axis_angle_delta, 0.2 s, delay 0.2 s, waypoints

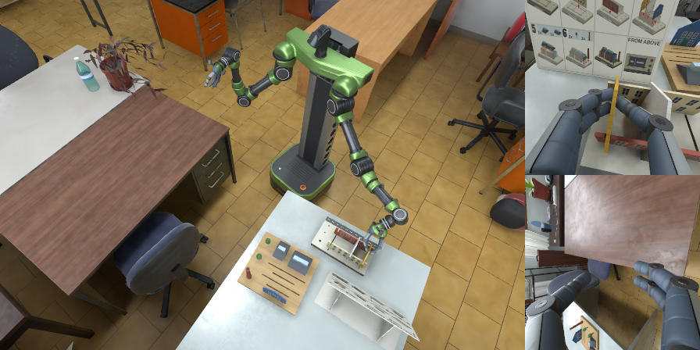R 485 -468 1157, 70 -9 -71, -69 -32 -65, 60, tips 0 -39 145, 12 38 146, -12 38 146. L 512 833 872, 80 28 -53, 32 -95 -2, 0, tips 0 10 145, 12 -5 146, -12 -6 146. Base. Camera 1265 832 2386, -38 -40 -84, -72 69 -1

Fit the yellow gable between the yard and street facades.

right position: -0.1 -0.1 0.0; rotation: 0.67 -0.68 -0.31 0.1; gripper: 5.9; thumb: 0.0 0.0 0.0; index: 0.0 0.0 0.0; middle: 0.0 0.0 0.0
left position: 0.0 0.0 0.2; rotation: -0.85 0.37 0.37 0.3; thumb: 0.0 -2.4 -1.2; index: 0.0 2.7 -1.7; middle: 0.0 2.4 -1.5
base: 0.0 0.0 0.0
